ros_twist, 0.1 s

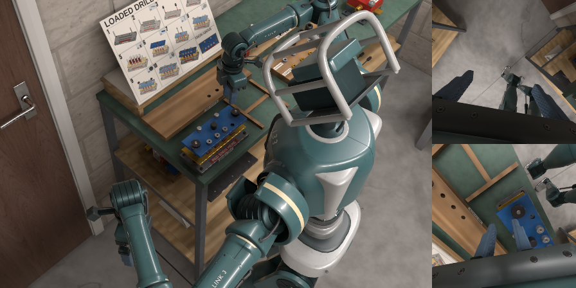R 396 -192 151, -1 2 -100, -87 49 1, 30. L 303 382 186, 0 0 -100, 39 -92 0, 110. Base. Camera -129 747 1286, 31 -52 -79, -83 -56 4

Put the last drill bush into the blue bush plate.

right_twist: {linear: {x: 0.097, y: -0.194, z: 0.002}, angular: {x: 0.00, y: 0.00, z: 0.00}}
right_gripper: {position: 0.030}
left_twist: {linear: {x: 0.000, y: 0.000, z: 0.000}, angular: {x: 0.00, y: 0.00, z: 0.00}}
left_gripper: {position: 0.110}
cmd_vel: {linear: {x: 0.000, y: 0.000}, angular: {z: 0.00}}
